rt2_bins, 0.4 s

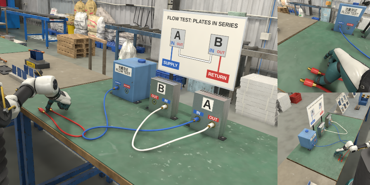R 339 -263 836, 26 42 -87, 85 -53 0, 49, tips 15 3 124, 15 91 125, 7 43 75, -10 41 66, -21 39 60. Base. Camera -757 -823 1347, 93 15 -33, 18 -98 7

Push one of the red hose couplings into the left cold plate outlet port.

0 108 140 128 128 128 128 124 128 128 128 128 128 128 128 128 128 128 128 128 128 128 128 128 128 128
